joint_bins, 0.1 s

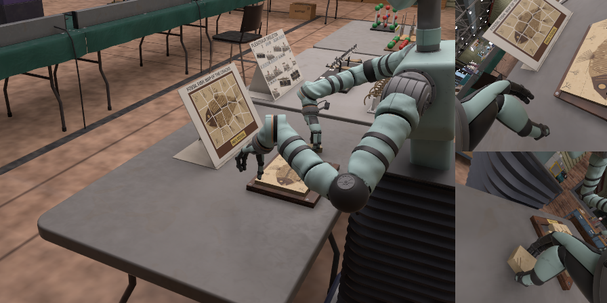R joints 53 53 -61 100 124 -81 -54, 392 -138 24, 0 1 -100, -54 84 1, 40, tips 13 13 105, 18 65 106, 4 64 106. L joints 13 59 -7 122 74 -80 39, 450 303 102, 0 -1 -100, -94 34 0, 55, tips 12 -5 104, 18 -73 106, 3 -73 105. Torso joints 212. Base. Camera -55 1443 771, 41 -80 -44, -88 -47 2

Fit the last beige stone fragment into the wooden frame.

128 128 128 128 128 128 128 62 128 126 127 128 131 127 128 130 127 128 128 128 128 128 128 128 175 128 128 128 128 128 128 128 128 128 128 128 128 128
